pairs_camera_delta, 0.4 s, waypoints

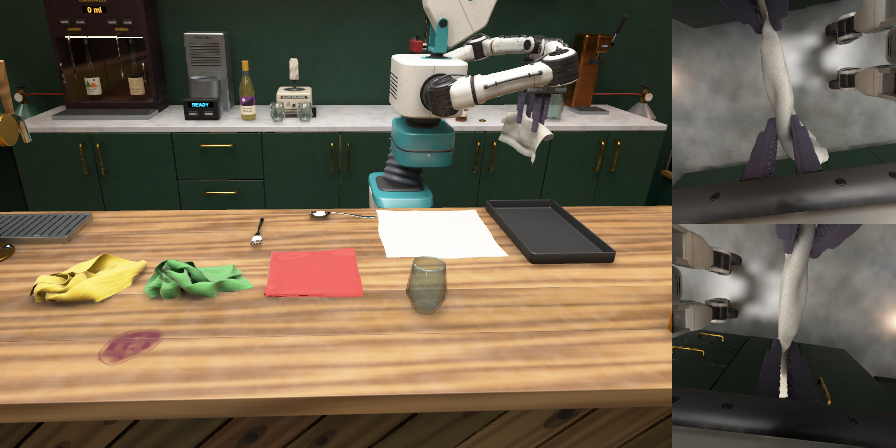R 686 -326 1681, -1 92 40, 100 -1 4, 8. L 683 -380 1800, -1 92 40, -100 0 -3, 19. Base. Camera 1463, 1 -91 -40

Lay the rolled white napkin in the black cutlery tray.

R: position x=-1 y=+1 z=-1 rotation rx=-0.4 ry=+0.5 rz=+0.2 grip=-2 | L: position x=+0 y=-1 z=+1 rotation rx=+0.2 ry=-0.3 rz=-0.1 grip=-4 | base forward=+5 left=+0 turn_left=-2.6
